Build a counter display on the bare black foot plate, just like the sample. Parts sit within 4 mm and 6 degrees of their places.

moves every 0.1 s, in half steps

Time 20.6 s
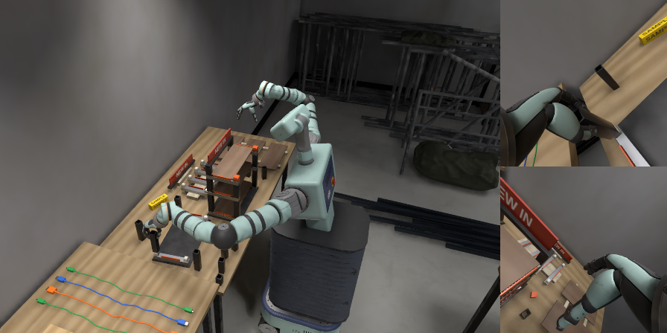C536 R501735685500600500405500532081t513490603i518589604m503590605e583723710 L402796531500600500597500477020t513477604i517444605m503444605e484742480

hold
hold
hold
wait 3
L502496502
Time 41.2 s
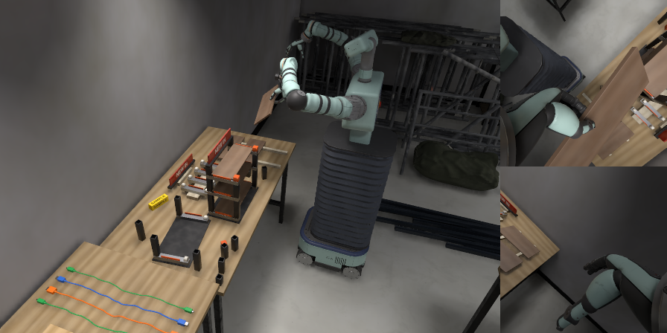C536 R574695814500600499407501536081t513490603i518589604m503590605e659680832 L534711695428566522437424519004t514468604i518451604m504453605e557678622

L497476492
L500490496500500500500
L502496498
hold
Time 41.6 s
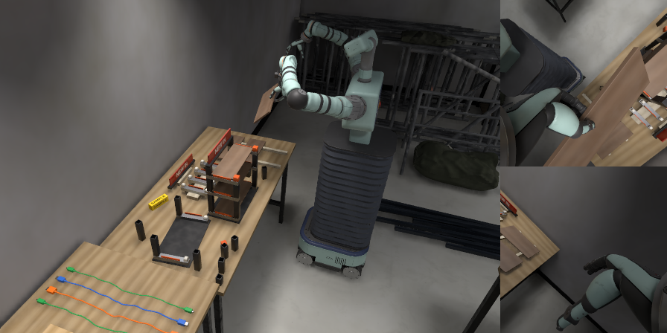C536 R574695814500600499407501536081t513490603i518589604m503590605e659680832 L534710694428566522437425519004t514468604i518451604m504453605e557676621

hold
hold
L504498500
hold
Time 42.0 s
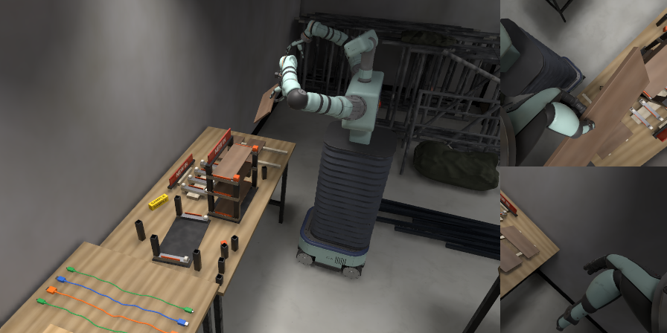C536 R574695814500600499407501536081t513490603i518589604m503590605e659680832 L534710694428566522437425520004t514468604i518451604m504453605e557676622

hold
hold
B500502500
B502508500
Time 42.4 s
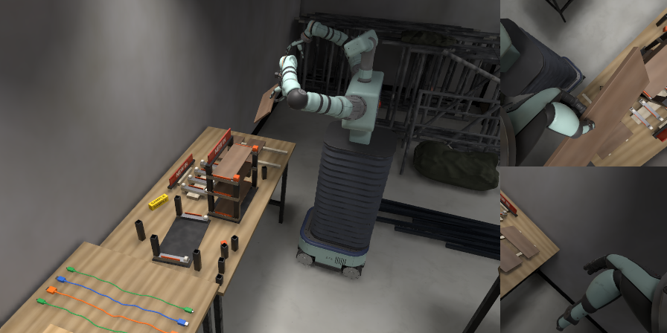C536 R574695814500600499407501536081t513490603i518589604m503590605e659680832 L534710694428566522437425520004t514468604i518451604m504453605e557676621

B503517501
B505526501
B507535501
B508543501
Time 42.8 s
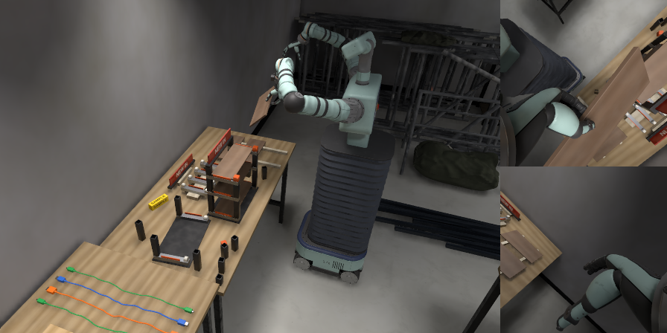C536 R568695806500600499406501535081t513490603i518589604m503590605e652680823 L529710685428566521437425520004t514468604i518451604m504453605e552677611

B509549502
B510555502
B511560502
B512564502
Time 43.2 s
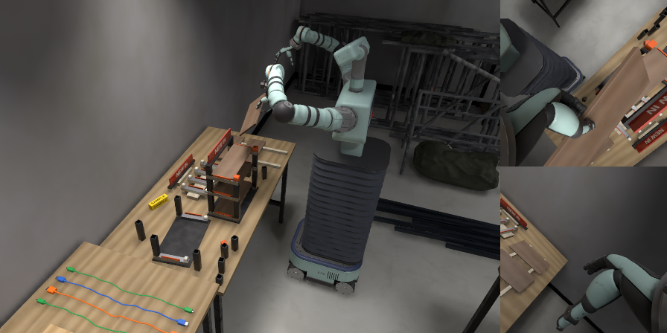C536 R553695781500600499406500535081t513490603i518589604m503590605e640680802 L514710660428566521437425519004t514468604i518451604m504453605e540676590

Lt498483492i500507498 B513566502
B513567502
B512567502
B512567502
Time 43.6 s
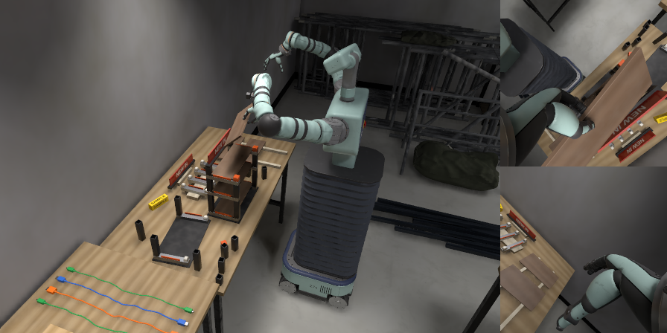C536 R536695754501600500406501534081t513490603i518589604m503590605e623680776 L498710633428566521437425519004t513468604i518450605m504452605e525676564

B512564502
B512560502
B511555502
B509550502
